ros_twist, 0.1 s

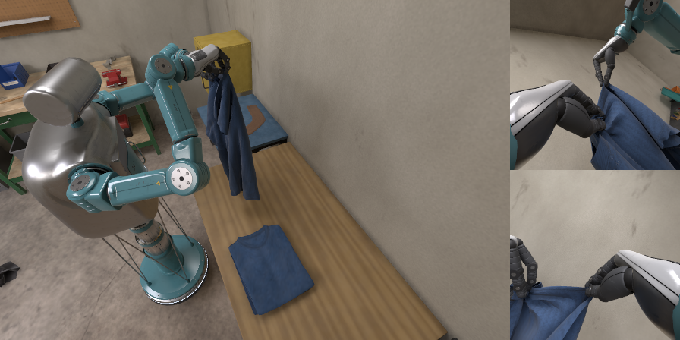R 512 -79 1571, 62 31 -72, 74 7 67, 0, tips 15 40 125, 22 48 125, 5 46 124. L 497 32 1502, 46 -68 -58, -32 48 -82, 2, tips 14 -34 124, 21 -49 125, 3 -52 127. Base. Camera 299 -811 1924, 26 61 -75, 91 -41 -2

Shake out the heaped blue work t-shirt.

right_twist: {linear: {x: 0.000, y: 0.000, z: 0.000}, angular: {x: 0.00, y: 0.00, z: 0.00}}
right_gripper: {position: 0.000}
right_thumb: {thumb_x: 0.000, thumb_y: 0.000, thumb_z: 0.000}
right_index: {index_x: 0.000, index_y: 0.000, index_z: 0.000}
right_middle: {middle_x: 0.000, middle_y: 0.000, middle_z: 0.000}
left_twist: {linear: {x: 0.000, y: 0.000, z: 0.000}, angular: {x: 0.00, y: 0.00, z: 0.00}}
left_gripper: {position: 0.000}
left_thumb: {thumb_x: -0.008, thumb_y: 0.047, thumb_z: 0.040}
left_index: {index_x: 0.009, index_y: -0.054, index_z: 0.036}
left_middle: {middle_x: -0.005, middle_y: -0.040, middle_z: 0.021}
cmd_vel: {linear: {x: 0.000, y: 0.000}, angular: {z: 0.00}}
